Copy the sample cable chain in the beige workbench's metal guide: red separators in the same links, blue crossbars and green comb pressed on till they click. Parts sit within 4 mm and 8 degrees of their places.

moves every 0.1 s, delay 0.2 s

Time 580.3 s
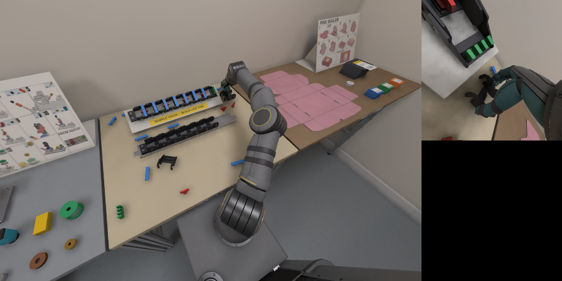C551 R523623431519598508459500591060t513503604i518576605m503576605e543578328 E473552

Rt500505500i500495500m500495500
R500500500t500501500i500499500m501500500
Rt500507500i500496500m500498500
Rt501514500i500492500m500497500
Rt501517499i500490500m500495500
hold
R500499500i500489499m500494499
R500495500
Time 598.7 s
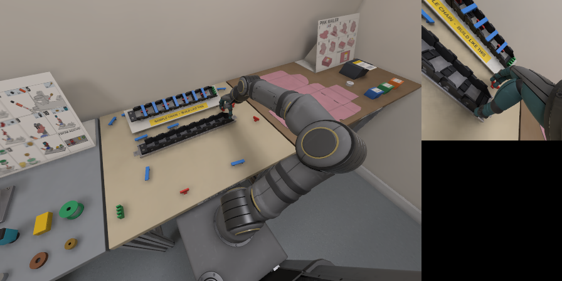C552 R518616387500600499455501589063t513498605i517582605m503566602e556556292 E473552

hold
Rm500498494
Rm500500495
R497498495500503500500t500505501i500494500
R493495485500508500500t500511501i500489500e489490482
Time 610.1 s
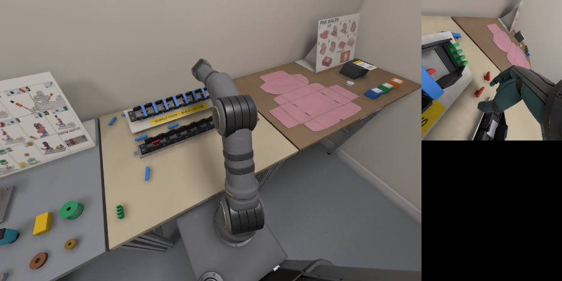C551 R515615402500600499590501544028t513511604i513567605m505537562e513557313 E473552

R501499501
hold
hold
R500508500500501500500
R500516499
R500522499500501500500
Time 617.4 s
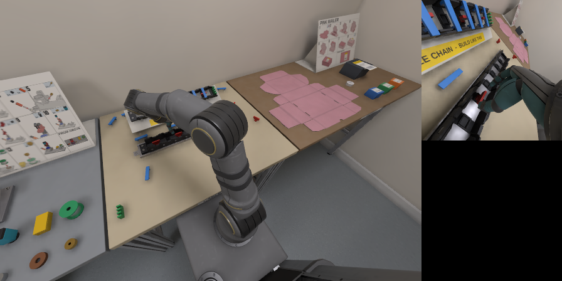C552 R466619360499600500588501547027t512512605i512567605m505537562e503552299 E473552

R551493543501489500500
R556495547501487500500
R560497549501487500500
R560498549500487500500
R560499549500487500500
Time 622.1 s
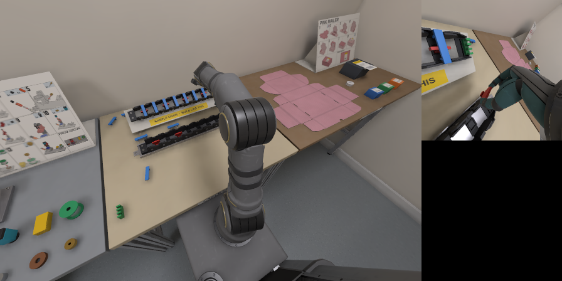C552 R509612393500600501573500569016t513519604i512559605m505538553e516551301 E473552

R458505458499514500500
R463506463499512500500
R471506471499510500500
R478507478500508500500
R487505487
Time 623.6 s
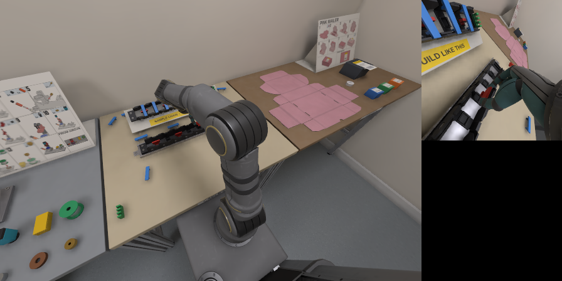C552 R489617371500600500589500546016t513519604i512559605m505538553e513548296 E473552

R500508501
R500506501
R501505500
R501504500
R501503500
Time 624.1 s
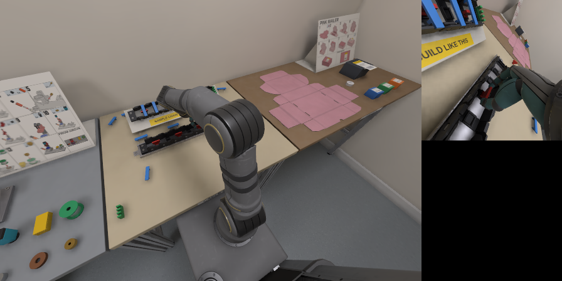C552 R486623371499600500589501546016t512520604i512559605m505538553e509550297 E473552

hold
hold
Rt500509498i501491498
Rt500503500i500497500
Rt500499500i500501500
R500500501t500499500i500501500
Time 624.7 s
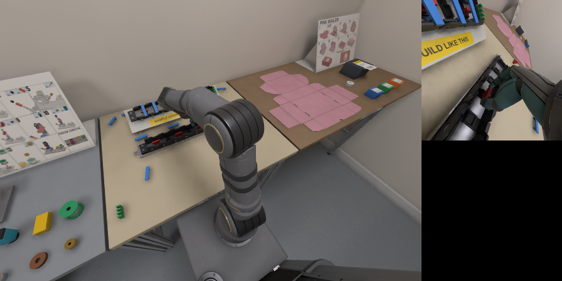C552 R489622371499600500589501546016t512519604i512559605m505538553e512549298 E473552

Rt500498500i500502500
Rt500498500i500502500
Rt500496500i500504500
Rm500500501
Rm500499505
Rt501499500i501502500m500500505
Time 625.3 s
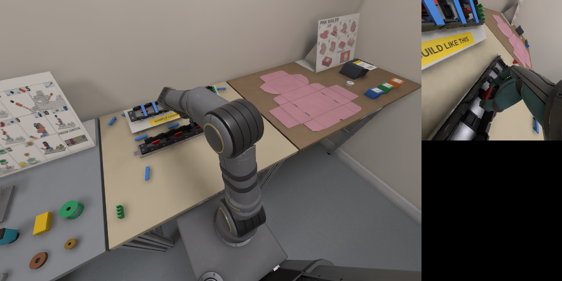C552 R486624371499600500589501546023t512515604i512563605m505538553e509550298 E473552

R500499500t501499500m500500505
R500495500m500500505
R501490500
R501488500
R502487501500501500500t500498500i500502500m500500501
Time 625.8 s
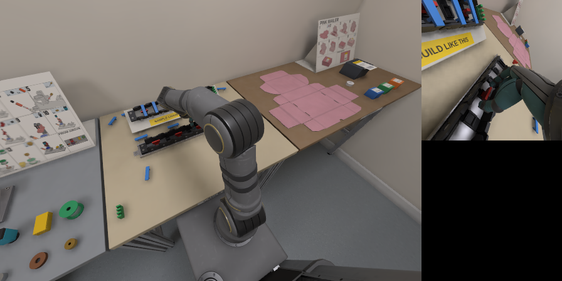C552 R486623371499600500589501546025t513513604i513566605m505537560e509550298 E473552

R511485503500505500500
R523484506500511500500
R539486509500519500500
R553490513500526500500
R564494515500532500500e510504517
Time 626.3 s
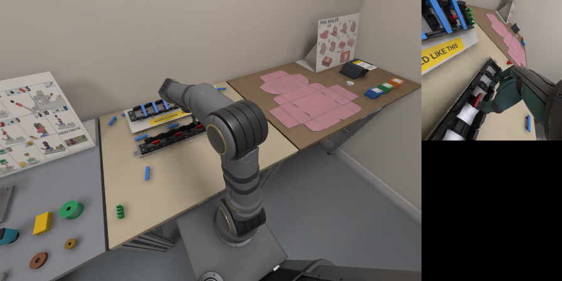C552 R491617372499600500592501539028t512512604i513567605m505537562e511550296 E473552

R571496517499535499500
R574498517499537499500
R574500517500537499500
R575502517500537500500
R574503517500536500500
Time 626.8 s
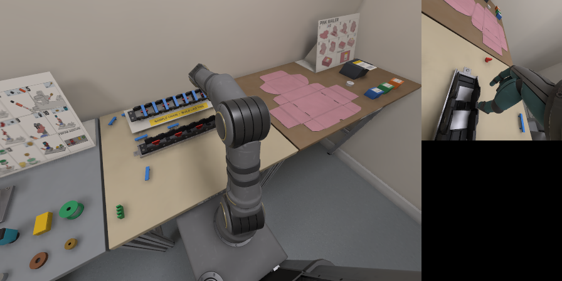C551 R520613376499600500600501490028t512511604i513568605m505537562e515550300 E473552

R568504516500533499500
R560504513500529499500
R547504510500523499500
R535503508500517500500
R520502505500510500500
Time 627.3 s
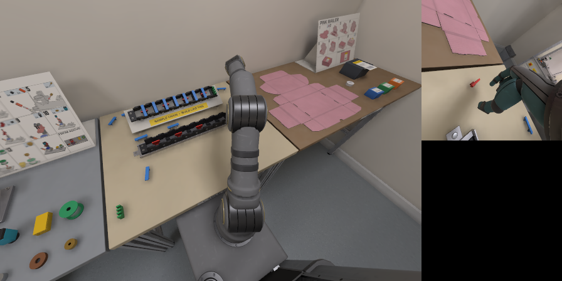C551 R549614382500600500582500443028t512511604i513568605m505537562e521559316 E473552

hold
hold
hold
hold
R499508500
R499516500500500499500
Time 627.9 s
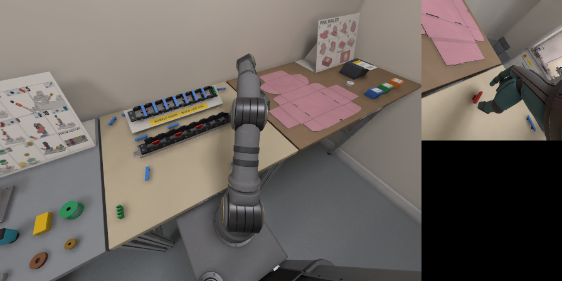C551 R556615384499600500575500433028t512511604i513568605m505537562e524565322 E473552

R499521500
R500520500t500503500i500497500
R500516500t500505500i500495500
R500511500t500505500
R500506500t500505500i500495500
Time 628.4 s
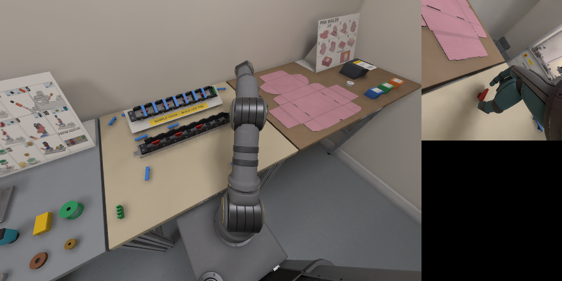C551 R556622384500600499575499433026t512512604i513566605m505537562e524565322 E473552

R500503500t500504500i500495500
Rt500504500i500495500
Ri500495500
Rt500502500i500497500
Rt501506499i501493499m500500499
Rt501511498i501489497m500500497
Rt501512497
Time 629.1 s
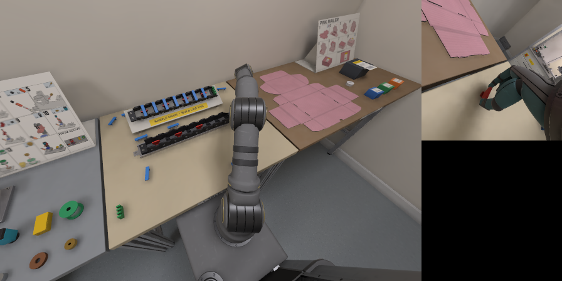C551 R556624384500600500575500433017t513518604i513559606m505537561e524565323 E473552

Rt501514497i501487497m500500497
R500499500m500500497
R500494500t501513497
R500490500m500500497
R500487500
R498487500500499500500
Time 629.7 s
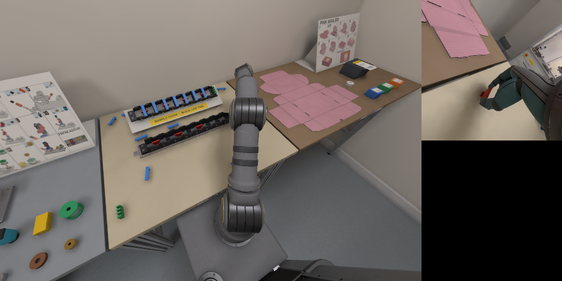C551 R556623384500600500575500434016t513519604i512559605m505537557e524565322 E473552

R491484500500494500500m500500498
R481481499500486500500
R467481497500476500500
R456483496500468500500
R447485495500461500500
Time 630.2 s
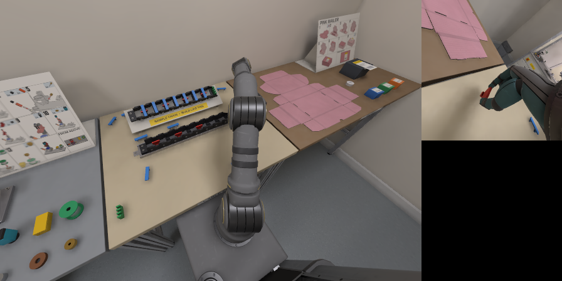C551 R552617383500600500581500441016t513519604i512559605m505537554e522563320 E473552

R442486495500457500500
R439490494500455500500
R439494494500455500500
R443499495500458500500t499512497m500501499
R450503496499463500500
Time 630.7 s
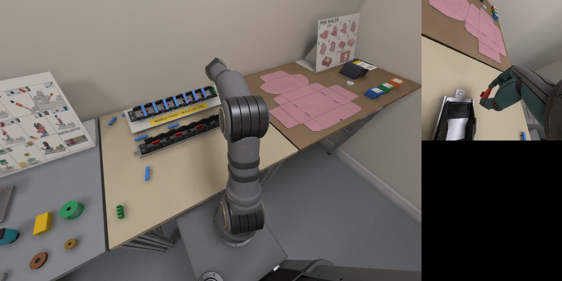C551 R529611381501600500600499498016t513519604i512559605m505537554e516552305 E473552

R461506497499471500500
R472508497500479500500
R483505499500487501500
hold
Rt502513498
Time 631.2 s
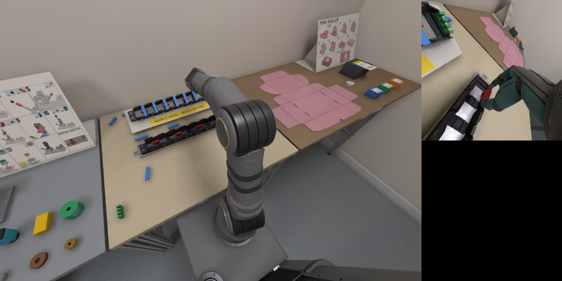C551 R510613379501600500590499544016t511519604i512559605m505538553e515548295 E473552

R500500500
hold
R501500500500501500500
R500500501501503500500
R500502502502504499500
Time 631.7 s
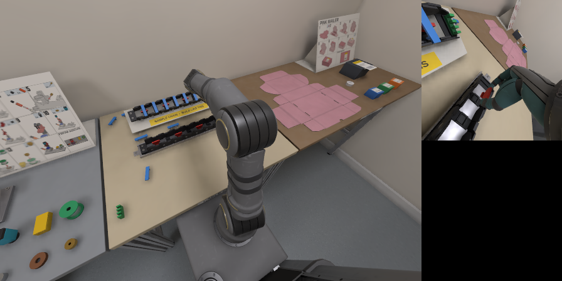C551 R509613379500600500588500547016t512519605i512558605m505538553e515547294 E473552

R500509501502504499500
R500516501
R500519500
R500517501
R501512500
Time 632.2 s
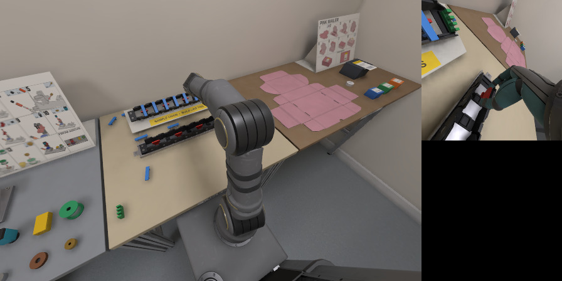C551 R509617380501600502590498543017t512519605i512558605m505538553e514548295 E473552

R501509500
R500506500
R500505501
R500504501
hold
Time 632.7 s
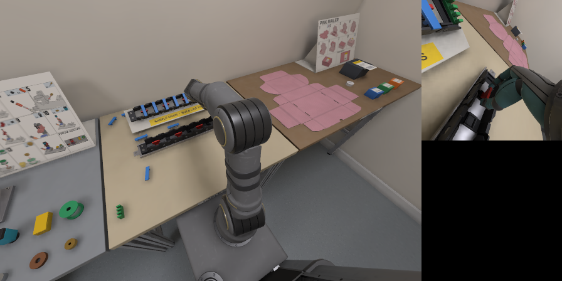C551 R509621380501600502590498543017t512519605i512558605m505538553e514548297 E473552

hold
R500501500
hold
hold
hold
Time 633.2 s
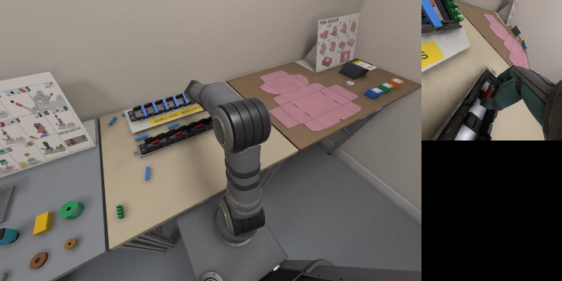C551 R509622380501600502590498543017t512519605i512558605m505538553e514549297 E473552

hold
Rt501507499i501494499
Rt500501500i500499500
Rt500499500i500501500
Rt500498500i500502500
Rt500498500i500502500
R501499501t500497500i500503500
Rt500495500i500505500m500499504
Rt501496500m500498506
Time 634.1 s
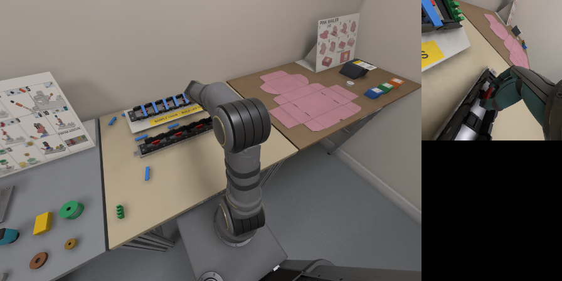C551 R509622380501600502590498543020t512517605i512561606m505538553e514549297 E473552

Rt501498500m500498506
R500500500i501501500m500500505
Rm500501504
hold
R500497500
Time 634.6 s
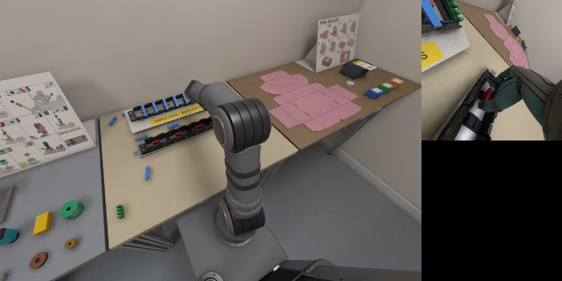C551 R509622380501600502590498543026t512513605i512566606m505536559e514549297 E473552

R500492500
R500490500
R500492501
R495491499t501495500i500505500
R486485496501500501500t501490500i500510500
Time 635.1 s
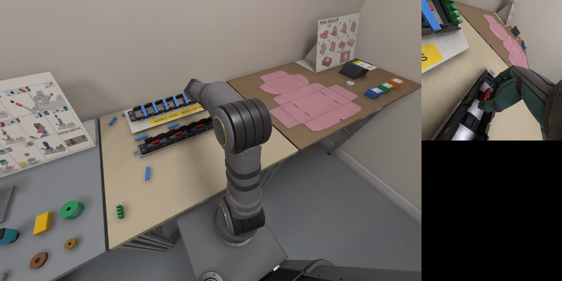C551 R509620380501600502590498543026t512512605i513566606m505537562e514548296 E473552

R471482492502499501500t500487500i500513500
R457485487502498502500
R445491483502498502500
R438495481503498502500e490503503
R433497479503498502500
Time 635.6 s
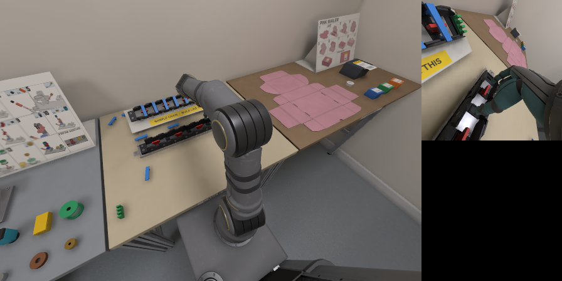C552 R501615380500600504590498544044t513501605i513578606m505537562e513548297 E473552

R431497479504498502500
R430498479504498503500
R431499479504498503500
R431501478503498503500
R431504478503498503500
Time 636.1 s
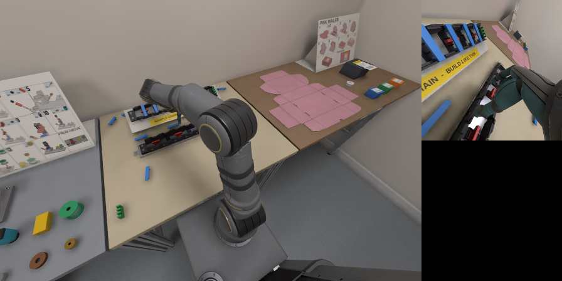C552 R471615371497600509588498547047t513499605i513579606m505537562e506552300 E473552

R431506478503498503500
R431507479504498503500
R434507480504498503500
R441507482503498502500
R452506485503498502500
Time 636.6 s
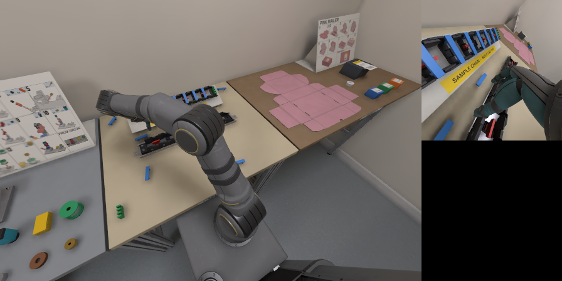C552 R441616362493599514587499549047t513499605i513579606m505537562e492560304 E473552

R463504488
R475502492502499502500
R487501496
hold
hold
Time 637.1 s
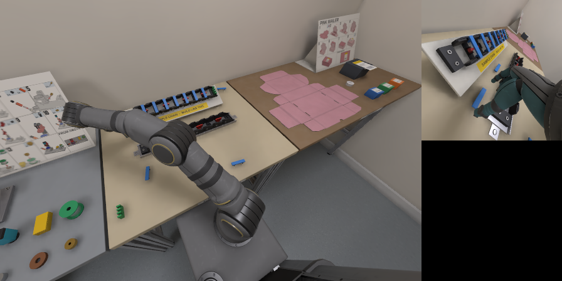C552 R420618355490598518586499551047t513499605i513579606m505537562e477571305 E473552

hold
R506503504
R511507506
R510511506e508496506
R506513504e505499506
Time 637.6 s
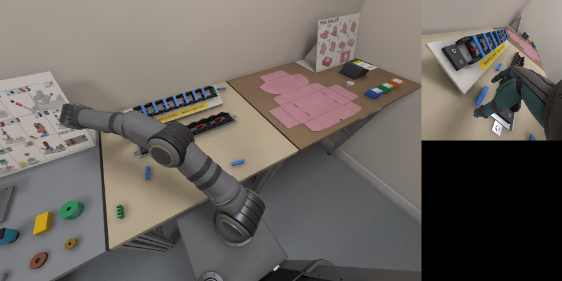C552 R420619355489598518586500551047t513499605i513579606m505537562e477571304 E473552

R502516502
R501517501t500501500i500499500
R501515500t500503500i500497500
R501511500i500497500
Rt500503500i500497500
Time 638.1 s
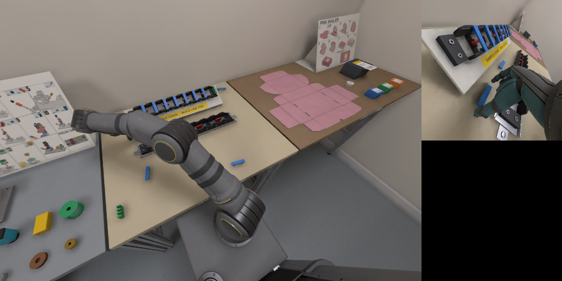C552 R421626357489598518586500551046t513499605i513579606m505537562e479571306 E473552

Rt500502500i500497500
Rt500502500i500497500
Rt500502500i500497500
Ri500497500
Rt500502500i500497500
Ri500497500
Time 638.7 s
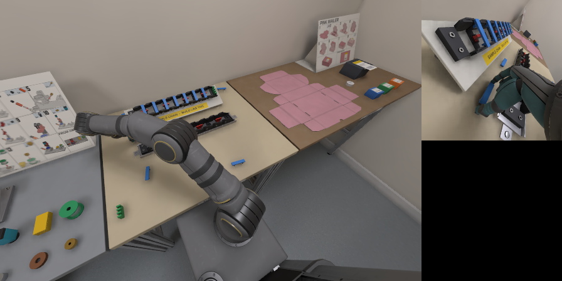C552 R422628357489598518586500551039t513503605i513574606m505537562e479571307 E473552

Rt500502500i500497500
R501500501t500499500i500499500
R501499501t500504500i500496500m500500499
R501495501t500508500i500491500m500500497
R501489500t501510500
R501487500t501511499i501490499m500500497
R501487500m500500497
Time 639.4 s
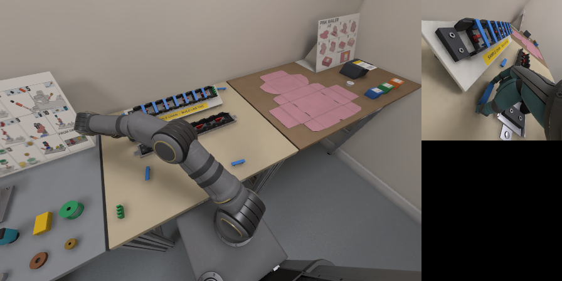C552 R422628357489598518586500551036t513505605i513570606m505537561e479571307 E473552

R503485499500495500500
R506482498500488500500t500510500m500500497
R511481497499479500500
R515482496499472500500
R517483494500467500500m500500498
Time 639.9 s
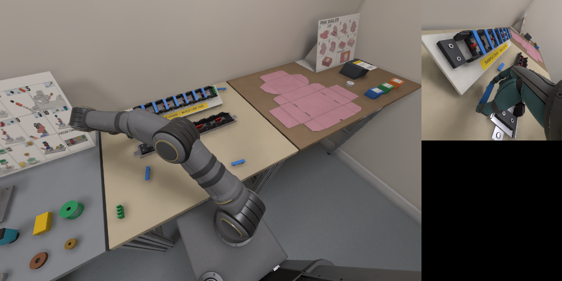C552 R422622356488598518583500556035t513506604i513570606m505537556e481568305 E473552

R519484493500463500500
R520488493500461500500
R520492493500461500500
R519497493500461500500
R519499493500460500500
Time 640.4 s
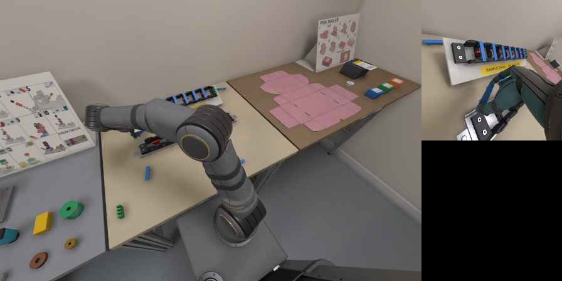C552 R429615354481598510547500589035t513506605i513570605m505537554e499553297 E473552

R519501494500460500500
R519502494500461500500
R517502495500464500500
R514502496500468501500
R511503498500475501500
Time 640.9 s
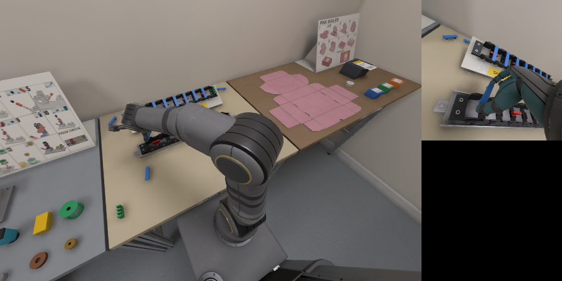C552 R439613350480598497489500599035t513506605i513570605m505537554e516545283 E473552

R508505499501481501500
R505504500
R503503500500495500500
R501500500
hold
